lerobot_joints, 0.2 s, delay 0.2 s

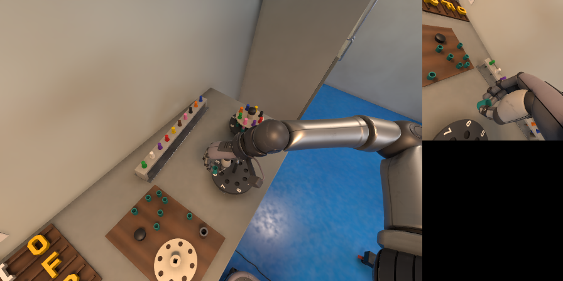R joints 132 78 54 123 -100 -57 32, 466 -215 162, 1 0 -100, 96 27 1, 8, tips 13 29 104, 20 50 105, 5 51 105, -9 36 47. Torso joints 770. Base. Camera 354 31 630, 30 -54 -79, -82 -57 8
{"j1.pos": 131.8, "j2.pos": 78.4, "j3.pos": 54.1, "j4.pos": 123.4, "j5.pos": -99.6, "j6.pos": -57.3, "j7.pos": 32.2, "grip.pos": 10, "thumb_x.pos": 12.9, "thumb_y.pos": 29.2, "thumb_z.pos": 104.3, "index_x.pos": 20.1, "index_y.pos": 49.6, "index_z.pos": 105.2, "middle_x.pos": 4.7, "middle_y.pos": 50.5, "middle_z.pos": 105.2, "ring_x.pos": -8.6, "ring_y.pos": 35.7, "ring_z.pos": 47.3, "t1.pos": 770.1, "forward.pos": 0.0, "left.pos": 0.0, "turn_left.pos": 0.0}

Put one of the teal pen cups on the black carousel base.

{"j1.pos": 136.9, "j2.pos": 102.8, "j3.pos": 56.4, "j4.pos": 126.8, "j5.pos": -102.5, "j6.pos": -71.0, "j7.pos": 20.4, "grip.pos": 0, "thumb_x.pos": 13.9, "thumb_y.pos": 37.0, "thumb_z.pos": 102.2, "index_x.pos": 19.7, "index_y.pos": 46.1, "index_z.pos": 103.9, "middle_x.pos": 4.6, "middle_y.pos": 46.3, "middle_z.pos": 103.0, "ring_x.pos": -8.6, "ring_y.pos": 35.8, "ring_z.pos": 47.2, "t1.pos": 769.9, "forward.pos": 0.0, "left.pos": 0.0, "turn_left.pos": 0.0}
